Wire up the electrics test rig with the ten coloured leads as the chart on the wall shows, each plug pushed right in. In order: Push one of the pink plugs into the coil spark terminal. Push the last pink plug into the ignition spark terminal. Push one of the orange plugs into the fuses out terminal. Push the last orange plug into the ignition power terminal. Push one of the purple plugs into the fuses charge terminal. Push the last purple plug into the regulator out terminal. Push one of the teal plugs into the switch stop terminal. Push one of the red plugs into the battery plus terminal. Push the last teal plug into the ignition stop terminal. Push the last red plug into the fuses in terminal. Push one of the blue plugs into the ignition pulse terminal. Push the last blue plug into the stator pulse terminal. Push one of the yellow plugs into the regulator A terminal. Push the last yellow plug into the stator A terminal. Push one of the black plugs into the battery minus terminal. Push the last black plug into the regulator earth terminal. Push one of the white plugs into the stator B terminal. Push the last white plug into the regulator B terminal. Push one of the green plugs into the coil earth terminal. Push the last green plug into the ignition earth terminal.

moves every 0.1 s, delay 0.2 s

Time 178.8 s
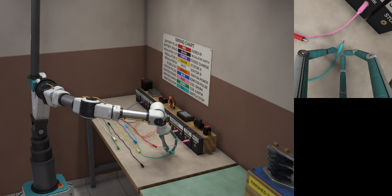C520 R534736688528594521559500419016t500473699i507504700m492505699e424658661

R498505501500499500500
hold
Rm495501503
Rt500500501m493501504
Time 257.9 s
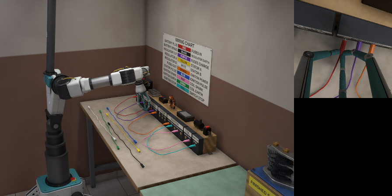C520 R496731836524597499510497401004t500484699i505501700m496501700e466642751

R501496499
R504496500
R508497502
R511498503m523489489
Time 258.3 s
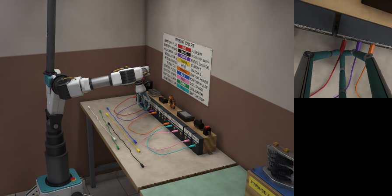C520 R496731836524597499511496401001t500486698i504500700m496500699e466642751

R515498504
R517498504
R516499504
R507499502
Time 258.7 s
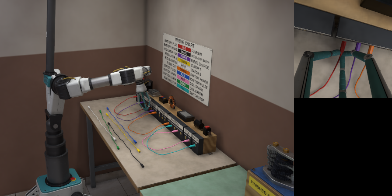C520 R497731837523597499511496401001t500487698i502501700m495501700e466642751

R498498499
R496498499
R497498499i479487488
hold
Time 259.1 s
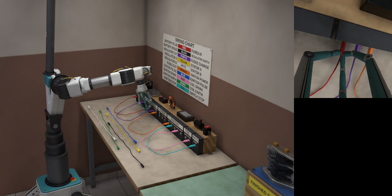C520 R499731837523597499512496401001t500487697i502502700m495502701e466643752

hold
hold
Rt500495499i504503499m497503499
Rt500496499
Rt500496499
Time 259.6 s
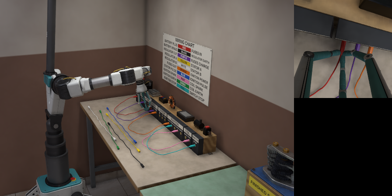C520 R498731837524597499511497401001t500487698i503501700m496501700e466642751

Rt500493500
Rt500492501
Rt500496501
Rt500500501
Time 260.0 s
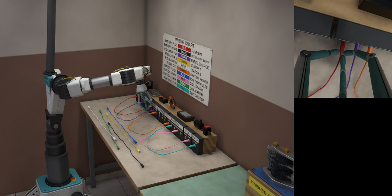C520 R498731837524597499511497401011t500481697i507504699m493504699e466642751

Rt500502500
hold
Rt500501500
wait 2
Rt500495502
hold
Rt500497501
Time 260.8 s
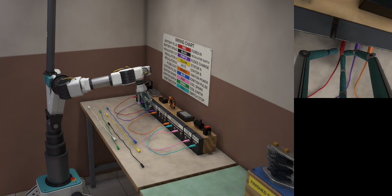C520 R498731837524597499511497401013t500478698i507504699m493504699e466642751

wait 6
R492487498500502499500
R484475492500505498500
R472465477500515495500
R465466459500525493500
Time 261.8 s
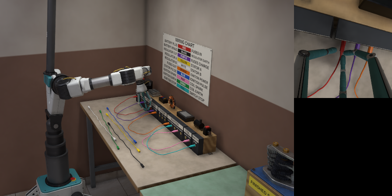C520 R498730836524597499510496401015t500474699i507504699m493504699e466642751

R467476440500531494500e493478459
R474489426500532496500e492484448
R480498418500531498500e491493441
R483502416499530498500
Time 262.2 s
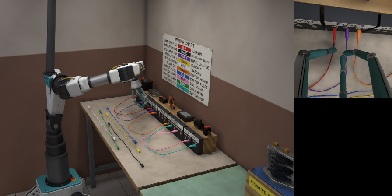C520 R489720826529595494489497401015t500474699i507504699m493504699e464634743

R484503416499529499500
R484503416499529499500
R484503417499529499500
R484504416499529499500
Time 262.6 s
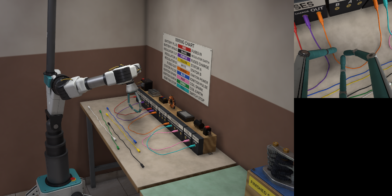C520 R483720798528595484456498410015t500474699i507504699m493504699e461632723

R485506417498529499500e473518435
R485508417498530498500
R485511419498529498500
R486513422498528499500
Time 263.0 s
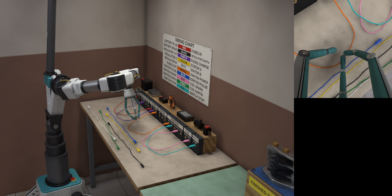C520 R479722771523594476430499429015t500474699i507504699m493504699e454637701

R488513434499524499500
R490511448499519499500
R493506469
R496502485
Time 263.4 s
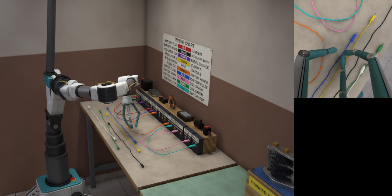C520 R474726745516594469411500454015t500474699i507504699m493504699e442646681

R498500496499502500500
R499499500
hold
hold
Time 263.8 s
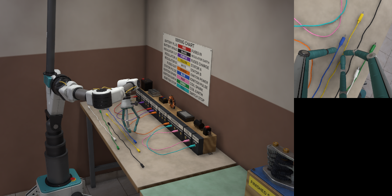C520 R472728736513594467407500462015t500474699i507504699m493504699e437651676

R503507494499499500500
R507517486
R510527480
R511532479500498500500
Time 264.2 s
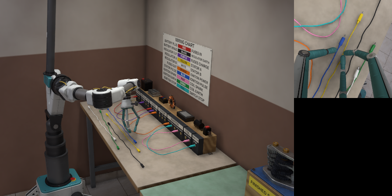C520 R473728736513593467407500463015t500474699i507504699m493504699e437651676

R508529485
R503525492
R500515497
R499507500500500499500
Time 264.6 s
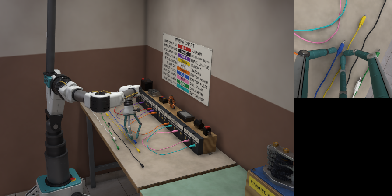C520 R476738730513593466408499461015t500474699i507504699m493504699e434655673

Rm498501501
Rm495501502
Rt500499501
R499501500t500498501m494501502
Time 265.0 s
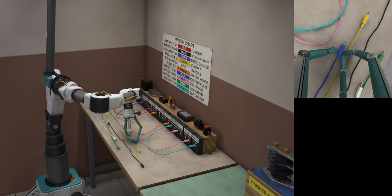C520 R477741729514593466408500461014t500474699i507504699m495504698e434656673

Rt500504500i496498500m501498501
Rt500505500
Ri496498500
Rt500505500i496498500m502498501
Rt500505500
Rt500501500
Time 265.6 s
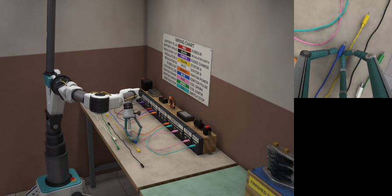C520 R477741729514593467408500461010t500477699i506503700m496503699e434656672

Rt500509497i486493493m510494495
Rt500519493i474486486m521487488
R499495500t500526490i465482480m530483482
R498483500
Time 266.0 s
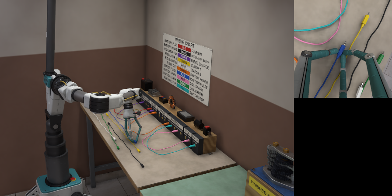C520 R477741729514593467408500461007t500479699i506502701m497502699e434656672

R502471501500496500500
R507463503500488500500t500516495i475487487m521487489
R514465505500478500500t500515496m520488490
R521472506500470500500
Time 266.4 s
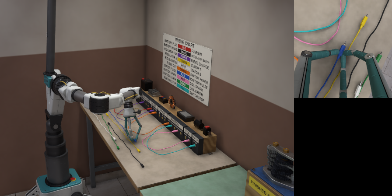C520 R477738729514593467408500460004t500482698i505502700m498502698e433656672

R525480507500465500500
R528484507499463500500t500516495
R529486508499463499500
R531486508500462499500
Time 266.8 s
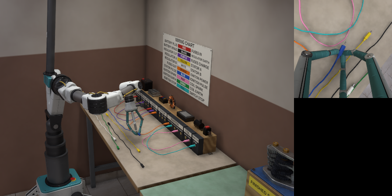C520 R483729731523593472423500436005t500482698i505502700m498502698e431656670

R533488509500462499500
R537489510500462499500
R542491512500462499500
R547493514500461499500
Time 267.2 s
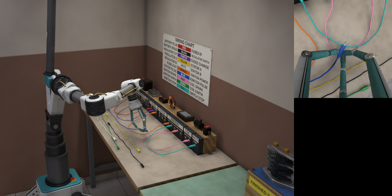C520 R494725734532593484456500410005t500482698i505502700m498502698e429657668

R552496516500461500500
R557499518500461499500e518489515
R559503519500465499500e524487520
R556509519500470499500t500517494i474486486m522487488
